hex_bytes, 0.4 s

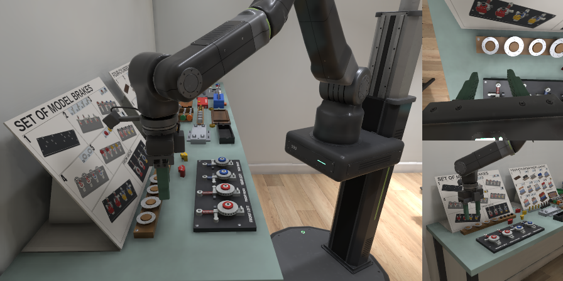R -97 303 493, 0 100 0, -14 0 99, 53. Base. Camera 405, 0 38 92, 100 0 0

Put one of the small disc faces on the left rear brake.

9E77E884D803801955839800800800
